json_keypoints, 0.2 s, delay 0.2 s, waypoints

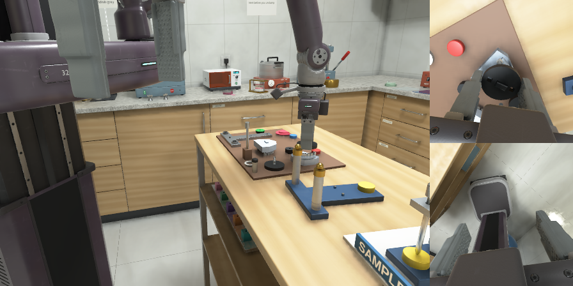R 315 -151 1165, 0 0 -100, 0 -100 0, 94. L 389 413 931, 1 1 -100, 7 -100 -1, 52. Base. Camera 489 -351 1187, -42 85 -33, 90 44 -3
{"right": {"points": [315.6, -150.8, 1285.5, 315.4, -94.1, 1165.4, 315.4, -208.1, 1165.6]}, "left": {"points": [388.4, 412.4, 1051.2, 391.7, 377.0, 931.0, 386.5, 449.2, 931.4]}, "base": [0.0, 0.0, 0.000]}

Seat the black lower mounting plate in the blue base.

{"right": {"points": [315.4, -151.5, 1285.4, 315.3, -94.5, 1165.4, 315.3, -208.5, 1165.5]}, "left": {"points": [407.2, 382.6, 1050.1, 414.4, 352.8, 930.0, 400.8, 413.9, 930.3]}, "base": [0.0, -0.1, -0.001]}
